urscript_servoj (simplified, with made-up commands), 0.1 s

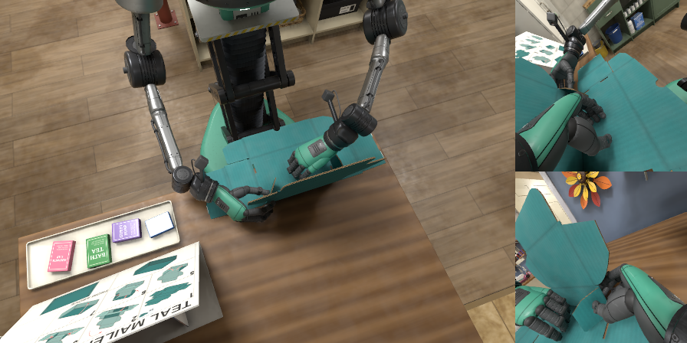R joints 8 18 -7 84 92 -49 -8, 502 -100 854, -3 93 -36, 100 6 7, 18, tips 15 33 124, 21 65 125, 4 66 125, -12 61 122, -28 63 109. L joints 33 29 -46 94 66 -69 -46, 428 35 818, 0 1 -100, -9 100 1, 31, tips 15 -24 124, 21 -69 125, 4 -70 125, -12 -70 122, -28 -72 109. Torso joints 305. Base. Camera 700 -198 1598, -35 12 -93, 32 95 1
right: servoj([0.1432, 0.3119, -0.1152, 1.4657, 1.6060, -0.8639, -0.1446])
right: rq_move(207)
right: set_thumb([0.015, 0.033, 0.124])
right: set_index([0.021, 0.065, 0.125])
right: set_middle([0.004, 0.066, 0.125])
right: set_ring([-0.012, 0.061, 0.122])
right: set_little([-0.028, 0.063, 0.109])
left: servoj([0.5794, 0.5022, -0.8022, 1.6403, 1.1567, -1.2066, -0.8115])
left: rq_move(174)
left: set_thumb([0.015, -0.024, 0.124])
left: set_index([0.021, -0.069, 0.125])
left: set_middle([0.004, -0.070, 0.125])
left: set_ring([-0.012, -0.070, 0.122])
left: set_little([-0.028, -0.072, 0.109])
set_torso([0.305])
set_base([0.000, 0.000, 0.0000])

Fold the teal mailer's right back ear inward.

right: servoj([0.1459, 0.3086, -0.1172, 1.4624, 1.6019, -0.8584, -0.1429])
right: rq_move(201)
right: set_thumb([0.016, 0.032, 0.124])
right: set_index([0.021, 0.066, 0.125])
right: set_ring([-0.012, 0.062, 0.122])
right: set_little([-0.028, 0.064, 0.109])
left: servoj([0.5782, 0.4986, -0.8129, 1.6224, 1.1349, -1.2011, -0.8096])
left: rq_move(165)
left: set_index([0.020, -0.075, 0.127])
set_base([0.000, 0.000, 0.0001])
